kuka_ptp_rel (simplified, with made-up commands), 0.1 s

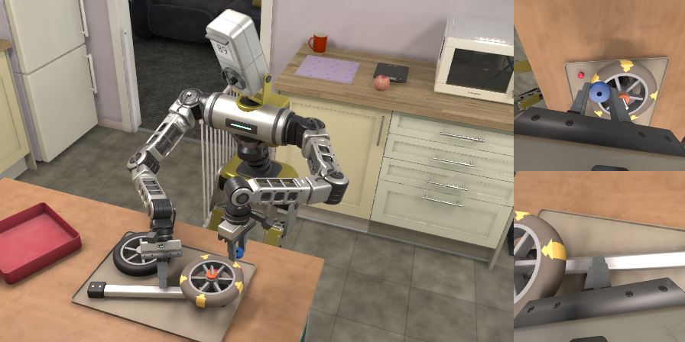R joints 65 10 -63 67 -134 60 19, 636 22 46, 55 35 -76, 54 -84 0, 0. L joints 90 35 -77 79 -93 103 124, 521 195 146, 0 0 -100, 99 -17 0, 34. Torso joints 401. Base. Camera 1440 645 1118, -76 -33 -56, -42 91 4

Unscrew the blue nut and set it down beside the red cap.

L: PTP_REL {A1 -0.86, A2 2.11, A3 0.12, A4 2.70, A5 0.26, A6 -0.42, A7 -3.18}
L: GRIP(0.1)
